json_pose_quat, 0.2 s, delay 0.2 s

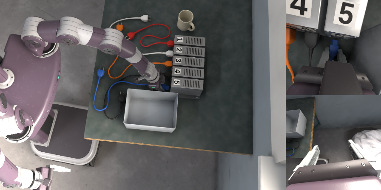R 295 -366 306, 68 7 -73, 17 -98 7, 94. L 594 214 28, 35 3 -94, 9 -100 0, 29. Base. Camera 608 -397 1675, -6 31 -95, 98 19 0
{"right": {"position": [0.295, -0.366, 0.306], "rotation": [0.001, -0.926, -0.093, -0.366], "gripper": 0.094}, "left": {"position": [0.594, 0.214, 0.028], "rotation": [0.008, -0.983, -0.045, -0.178], "gripper": 0.029}, "base": [0.000, 0.000, 0.000]}

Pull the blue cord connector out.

{"right": {"position": [0.296, -0.366, 0.306]}, "left": {"position": [0.594, 0.214, 0.023], "rotation": [0.008, -0.983, -0.044, -0.178], "gripper": 0.040}}
